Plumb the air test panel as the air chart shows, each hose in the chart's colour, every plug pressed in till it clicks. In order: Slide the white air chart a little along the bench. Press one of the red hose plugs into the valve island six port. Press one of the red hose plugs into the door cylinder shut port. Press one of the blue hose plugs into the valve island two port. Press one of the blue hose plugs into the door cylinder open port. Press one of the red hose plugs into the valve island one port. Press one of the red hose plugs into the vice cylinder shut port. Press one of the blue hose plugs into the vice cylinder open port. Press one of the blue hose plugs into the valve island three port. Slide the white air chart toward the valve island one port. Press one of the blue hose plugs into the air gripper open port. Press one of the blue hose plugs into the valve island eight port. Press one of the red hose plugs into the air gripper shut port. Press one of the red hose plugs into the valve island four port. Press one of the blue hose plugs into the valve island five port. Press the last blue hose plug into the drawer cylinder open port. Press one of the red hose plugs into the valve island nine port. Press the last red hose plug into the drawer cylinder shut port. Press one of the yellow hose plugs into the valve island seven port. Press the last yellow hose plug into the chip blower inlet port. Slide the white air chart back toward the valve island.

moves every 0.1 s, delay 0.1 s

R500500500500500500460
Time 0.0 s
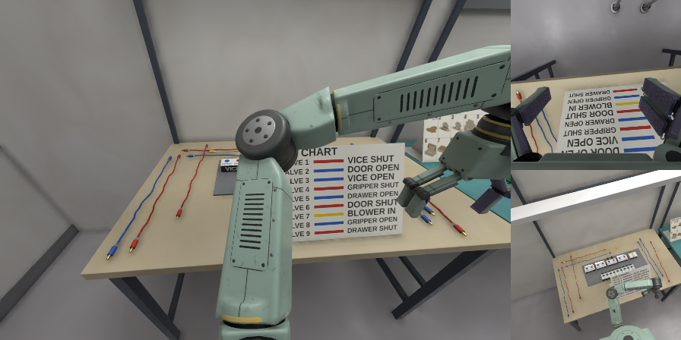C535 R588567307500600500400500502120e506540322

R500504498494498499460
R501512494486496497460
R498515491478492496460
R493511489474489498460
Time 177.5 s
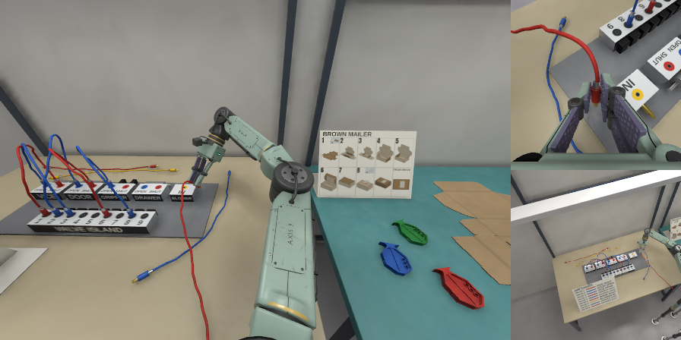C535 R441601375449567446427500569014e517577333

R438496510486515517500
R438496512489515515500
R438496512492516513500
R438497513494516510500
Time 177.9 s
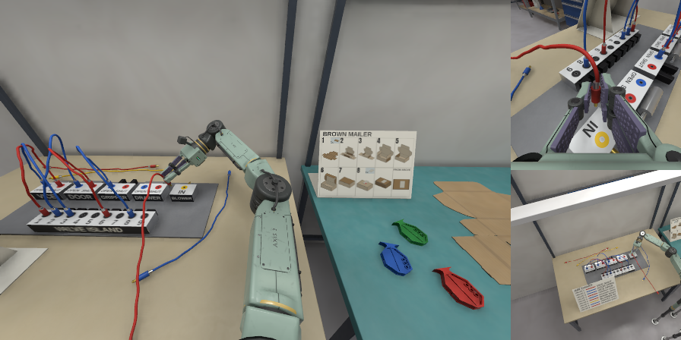C535 R414599379426542447442500582014e505587335

R439497513496517508500
R439497513497517507500
R445499513499516506500
R449502512499515504500
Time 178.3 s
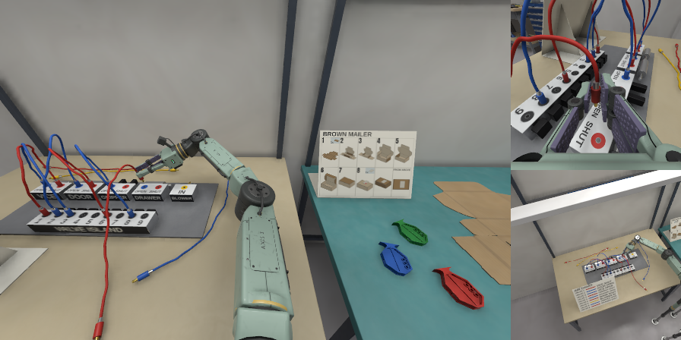C535 R389598384412529464462501593014e495591334

R458508510500513503500
R467513507500511502500
R478517505501508501500
R488517503501504501500
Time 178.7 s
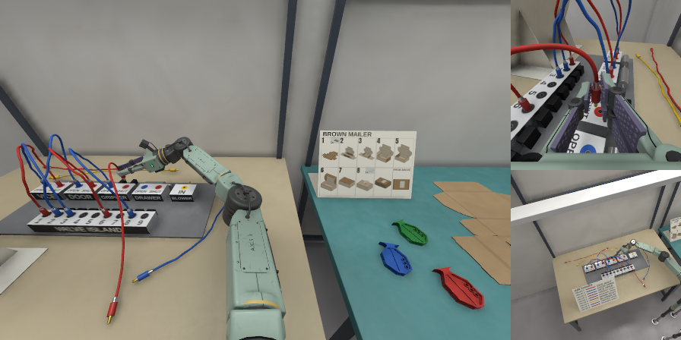C535 R372602387406525478478501598014e490595334

R496512501
hold
hold
hold
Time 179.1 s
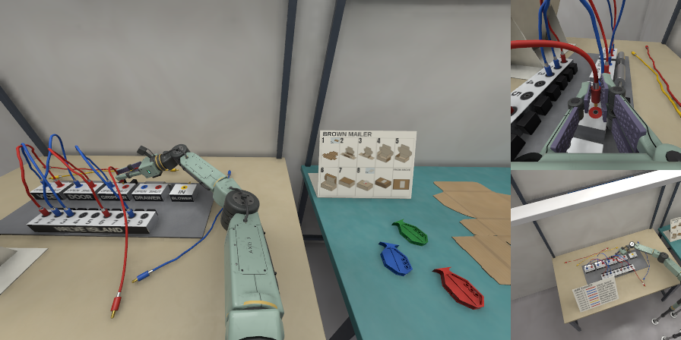C535 R370606388405525481480500598014e489597333

hold
hold
hold
R500504500500501501500
R501508500499501503500
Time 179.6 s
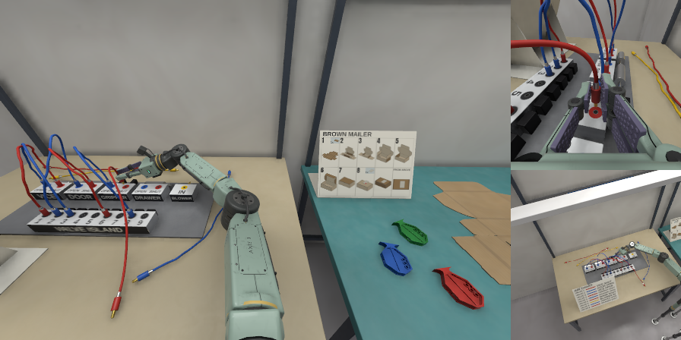C535 R370607388405525481480500598014e490598333

R501509500
R501507500
R500506500
R500507500
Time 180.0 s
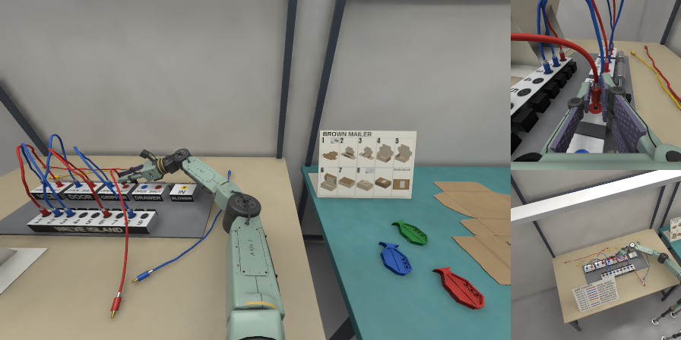C535 R370610388404522481481500598014e490601333

R500509500
R499512500500500498500
R499516500500499497500
R498519500501499497500
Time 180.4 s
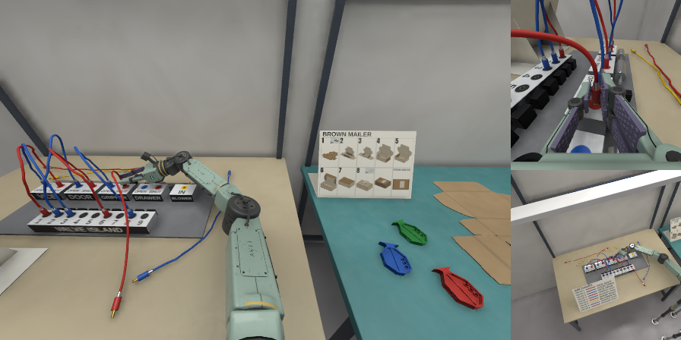C535 R370612388404522481480500598014e489602333

R498524500501500496500
R498528500500500496500
R498525500
hold
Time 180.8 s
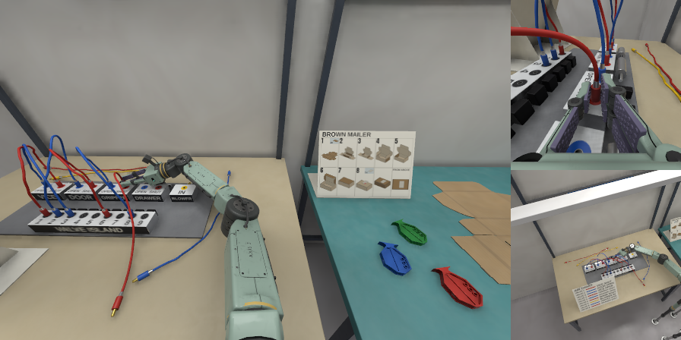C535 R370615389404521481480498598014e488604333

hold
R498511500499500497500
R498502500499500498510
R499500500499500498509
hold
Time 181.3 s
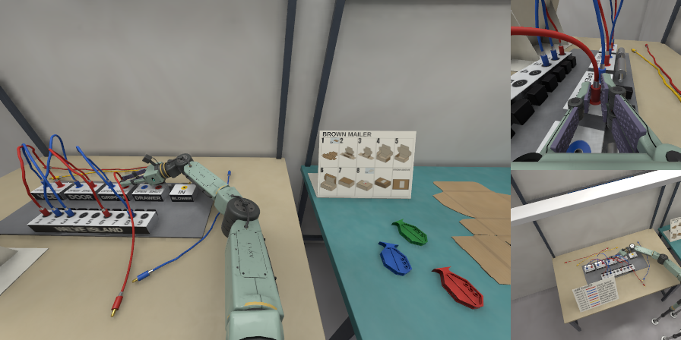C535 R371614388404522481480499598016e490603332

R499500500499500499500
R501499500
R514494501500501498500e517493504
R528488502501502495500e534486505
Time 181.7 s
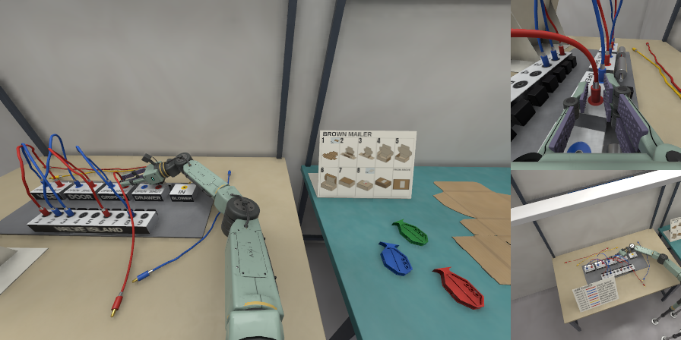C535 R371614388404523481480500598023e492602333

R539480499502503489500e546472505
R541477493503505482500e548453504
R537477488503506476500
R531481485503507474517
